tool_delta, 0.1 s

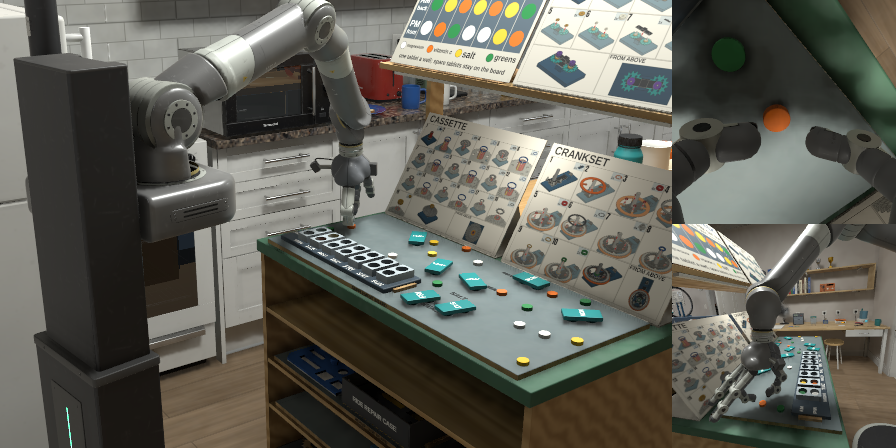R 41 662 2027, 2 99 14, 18 -14 97, 30, tips 0 -28 158, 30 125 157, 0 25 161, -30 125 157. Base. Camera 702, 0 32 95, 100 0 0

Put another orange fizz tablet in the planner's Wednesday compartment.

R500498514500500500491t500504500i500501500m500494500r500501500
